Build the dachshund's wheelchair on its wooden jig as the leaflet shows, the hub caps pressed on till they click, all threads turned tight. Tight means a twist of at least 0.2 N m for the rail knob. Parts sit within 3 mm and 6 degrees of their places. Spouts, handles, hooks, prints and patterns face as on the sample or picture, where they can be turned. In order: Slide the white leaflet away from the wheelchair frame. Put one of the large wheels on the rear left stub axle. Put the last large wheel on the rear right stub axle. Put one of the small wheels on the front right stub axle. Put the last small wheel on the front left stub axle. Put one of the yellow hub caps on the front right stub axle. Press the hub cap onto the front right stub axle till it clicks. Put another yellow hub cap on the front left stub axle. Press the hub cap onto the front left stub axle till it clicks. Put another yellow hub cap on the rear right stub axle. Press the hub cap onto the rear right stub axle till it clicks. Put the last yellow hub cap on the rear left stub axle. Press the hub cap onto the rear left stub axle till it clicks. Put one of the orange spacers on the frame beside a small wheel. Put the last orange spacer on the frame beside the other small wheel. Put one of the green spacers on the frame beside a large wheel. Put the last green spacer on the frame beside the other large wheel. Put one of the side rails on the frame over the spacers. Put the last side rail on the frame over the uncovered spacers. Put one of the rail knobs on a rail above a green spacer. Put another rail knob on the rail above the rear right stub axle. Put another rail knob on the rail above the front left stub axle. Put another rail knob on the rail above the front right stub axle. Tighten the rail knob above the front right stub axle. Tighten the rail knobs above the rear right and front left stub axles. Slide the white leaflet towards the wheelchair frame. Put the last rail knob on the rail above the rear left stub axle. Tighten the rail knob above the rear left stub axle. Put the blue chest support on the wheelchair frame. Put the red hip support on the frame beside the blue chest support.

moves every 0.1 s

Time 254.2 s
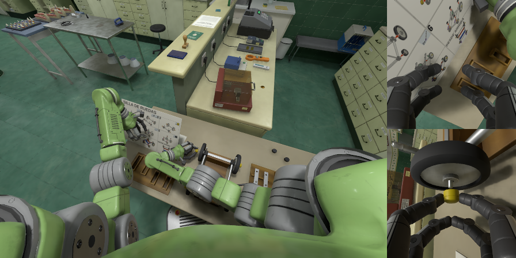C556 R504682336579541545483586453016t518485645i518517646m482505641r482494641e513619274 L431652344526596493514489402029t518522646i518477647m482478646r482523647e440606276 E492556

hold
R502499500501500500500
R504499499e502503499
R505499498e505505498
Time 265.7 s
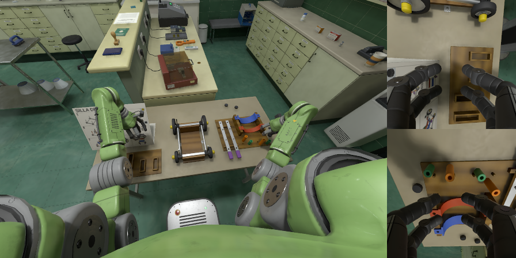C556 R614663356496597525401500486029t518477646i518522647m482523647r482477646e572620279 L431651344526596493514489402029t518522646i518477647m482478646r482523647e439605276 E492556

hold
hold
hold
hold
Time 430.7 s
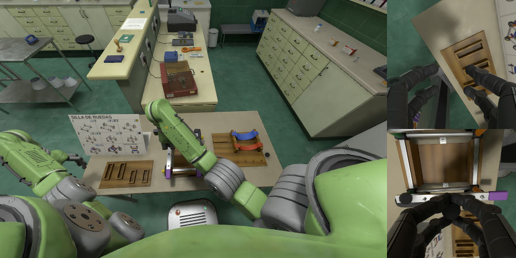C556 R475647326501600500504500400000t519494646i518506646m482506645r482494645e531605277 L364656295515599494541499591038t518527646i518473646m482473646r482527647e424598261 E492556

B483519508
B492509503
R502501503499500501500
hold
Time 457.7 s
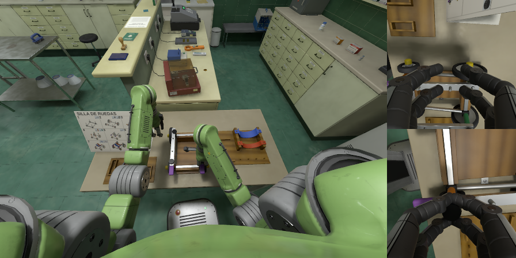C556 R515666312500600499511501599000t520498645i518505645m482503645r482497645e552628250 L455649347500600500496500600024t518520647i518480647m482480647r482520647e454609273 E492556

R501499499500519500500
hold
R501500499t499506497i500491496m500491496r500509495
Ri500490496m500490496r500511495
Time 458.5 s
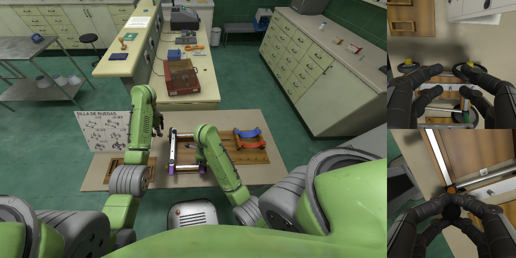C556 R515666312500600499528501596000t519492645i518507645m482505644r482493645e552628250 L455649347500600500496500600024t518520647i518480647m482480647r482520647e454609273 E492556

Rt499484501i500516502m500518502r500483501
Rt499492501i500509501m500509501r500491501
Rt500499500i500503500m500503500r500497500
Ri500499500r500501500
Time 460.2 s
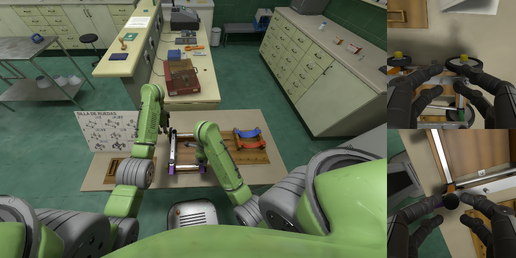C556 R515660312500600500521500598026t519479647i518521647m482520646r482479647e552624250 L463653355500600499496501600024t518520647i518480647m482480647r482520647e456610279 E492556

R500499499500494500500 L530513526
R499498499500494500500 L524512520
R499498499500494500500 L514512511
R499499498500494500500 L506512503501499499500
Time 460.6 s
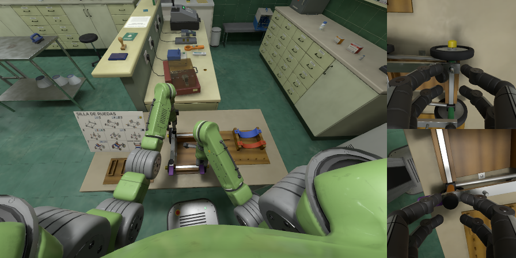C556 R514660312500600500511500599026t519479647i518521647m482520646r482479647e552624250 L471659362500600499496501600024t518520647i518480647m482480647r482520647e460611287 E492556

R499500498500494500500 L501507499
R499501498501493500500
R500501499501493500500 L499500499501500500500
R500501499500494500500
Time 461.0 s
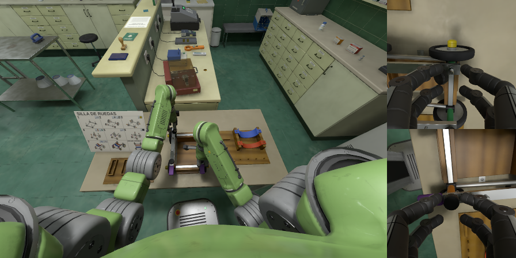C556 R514660312500600500501500600026t519479647i518521647m482520646r482479647e552624250 L472661363500600500495500600024t518520647i518480647m482480647r482520647e461612288 E492556

R500500499500495500500
R500500499500496500500
R500500499500497500500
hold
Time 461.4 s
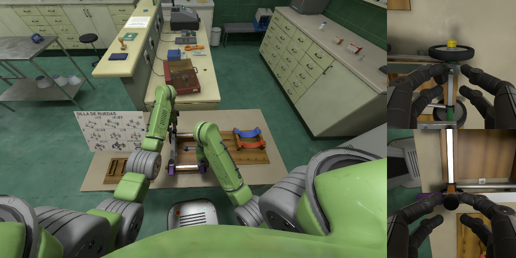C556 R514660312500600500496500600026t519479647i518521647m482520646r482479647e552624250 L472661362500600500496500600024t518520647i518480647m482480647r482520647e460613287 E492556

hold
R500500499500499500500 L500499499500499500500
R499500499500492500500 L500501499500492500500
R499500498500483500500 L499503499500483500500
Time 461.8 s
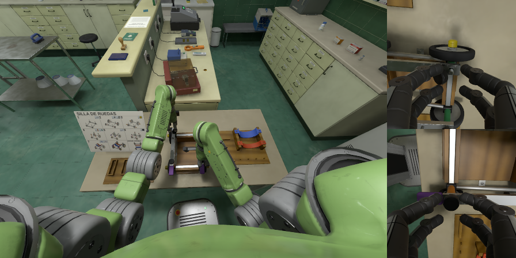C556 R514661312500600500487500599026t519479647i518521647m482520646r482479647e552623250 L472661362500600500487500599024t518520647i518480647m482480647r482520647e460613287 E492556

R499500498500467500500 L499503499500468500500
R499500499500453500500e502489497 L500501499500454500500
R500501499500447500500 L500501499500448500500
R500501499501446500500 L500502499500447500500
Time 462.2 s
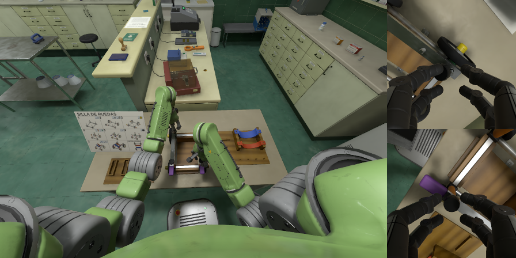C556 R514662312500600500426500567026t519479647i518521647m482520646r482479647e553620249 L472663363500600500427500569024t518520647i518480647m482480647r482520647e461616288 E492556

R500501499501446500500e501496499 L500502498500447500500
R500502499500446500500e500499501 L500501499500447500500e500506500
R500501499500446500500e499501501 L500501499500447500500e500501500
R500501499500445500500 L499501499500447500500
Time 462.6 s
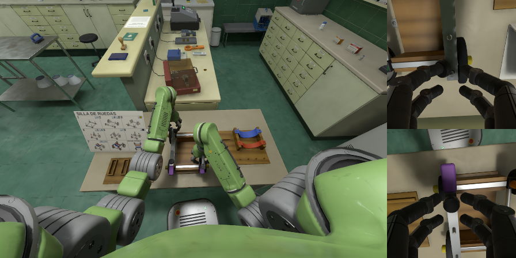C556 R514662312499600500400499491026t519479647i518521647m482520646r482479647e553618248 L471663362500600500400500495024t518520647i518480647m482480647r482520647e461618288 E492556

R500502499500445500500 L500502499500447500500
R500501499500446500500 L500501499500447500500
R500501499500446500500 L500502499500447500500
R500501499500446500500 L499501499500447500500
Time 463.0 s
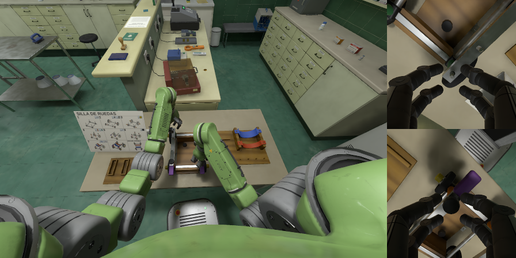C556 R514663312500600499439499421026t519479647i518521647m482520646r482479647e553615248 L471664363500600500435500424024t518520647i518480647m482480647r482520647e461621289 E492556

R500501499501446500500 L500502498500447500500
R499501499501445500500 L500501499500447500500t500497500i500503500m500503500r500497500
R499501499500445500500 L500501499500447500500t500496499i500505498m500506498r500494498
R500502499500446500500 L500501499501447500500t500498500i500502500m500502500r500498500
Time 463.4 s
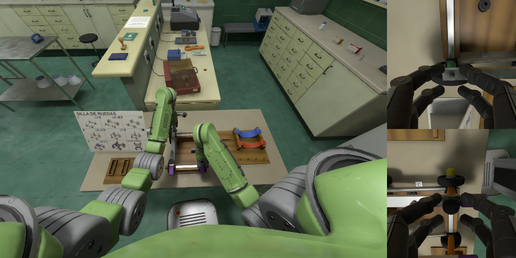C556 R514663312500600499517499401026t519479647i518521647m482520646r482479647e554612247 L472665363500600500510500400018t518517646i518483646m482483646r482517646e461623290 E492556

R500501499501446500500 L500502499500447500500
R500501498500446500500e498528504 L499501499500450500500t500498501i500501501m500501501r500499501e500500502
R500501499500446500500 L499501499500467500500t500495500i500504500m500505500r500496500
R499501500500445500500 L500500498500486500500t500495500i500505500r500495500
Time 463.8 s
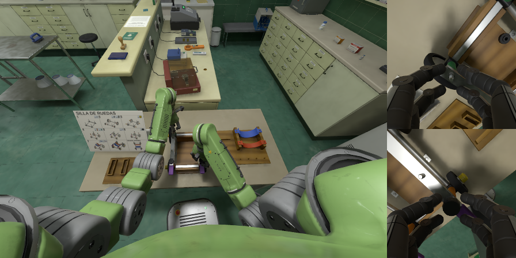C556 R514663312500600500584500446026t519479647i518521647m482520646r482479647e553617248 L471665363500600499564499423013t518514647i518485647m482485647r482515647e461624289 E492556

R500501499500445500500 L500498499501498500500t500494500i500505500m500506500r500495500
R500502498500446500500t500503500i500497500m500498500r500503500 L500500498501507500500t500495500i500505500m500505500r500495500
R500501498500446500500t500503499i500496499m500496499r500504499 L500500499500526500500t500495500i500505500m500505500r500495500
R500501499500445500500t500507498i500490497m500491497r500509497 L500499499500544500500t500494500i500505500m500505500r500495500
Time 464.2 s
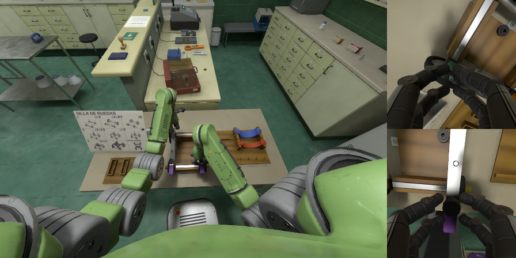C556 R514664312501600500597499526020t519482646i518518646m482518646r482482646e554613247 L472665363500600500542500409001t518508647i518490647m482491647r482509647e461624289 E492556

R500501500500446500500t500501500i500499500m500499500r500501500e500495500 L500499499500551500500i500505500m500505500r500495500e500501501
R500502499500450500500t500503499i500496499m500496499r500504499 L499500499500552500500t500499499i500502499m500502499r500498499
R500501499500466501500t500500501i500501502m500502502r500499502 L500499499500553500500t500495498i500508497m500508497r500492497
R500500499500485501500t500503501i500497501m500498501r500502501 L500500498500553500500i500507497m500507497r500493497
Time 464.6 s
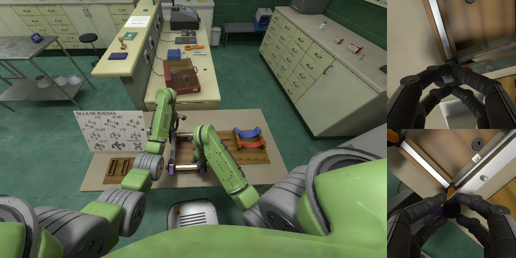C556 R514665312500600500564500576014t519485646i518515646m482515646r482485646e554611246 L472665362500600500464500407000t518505647i518493647m482494646r482507646e461623289 E492556

R500499499500499500500m500498501r500502501 L500499498500553500500m500506498r500494498
R500499499500508500500t500504500i500495500m500496500r500504500 L500499499500553500500
R500500499501525500500t500505500i500495500m500496500r500505500 L500500499500552500500
R499500499501542500500t500505500i500495500m500496500r500505500 L499500499500552500500
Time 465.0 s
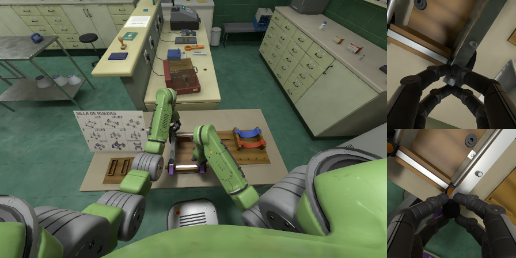C556 R514665312500600501582500558004t519490647i518510647m482512646r482489647e554613246 L472665362500600500408500460000t518505647i518493647m482494647r482507647e461621289 E492556

R500500498500550500500t500505500i500495500m500496500r500505500 L499499499500553500500
R500499499499551500500t500505500i500495500m500495500r500502500 L500499499500553500500t500496498i500506498
R500499499500551500500t500503498i500495498m500496498r500504498 L500499499500553500500
R500500498500551500500t500507497i500490496m500490496r500510496 L500499499500553500500t500497498m500505498r500495498
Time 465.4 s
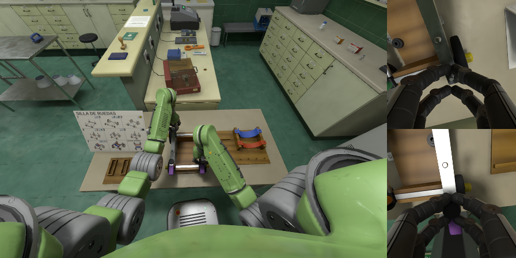C556 R514665312500600500599500484000t519492647i518507647m482509646r482492646e554617247 L471665362500600499408500539000t518505647i518493647m482494647r482507647e461619288 E492556

R500500498500551500500t500511495i500485493m500485493r500516493 L500499499501552500500i500505498
R500499499500551500500 L500499499501552500500
R500499499500551500500r500513494 L500500498500553500500
R500499499500551500500m500488495 L500499498500553500500
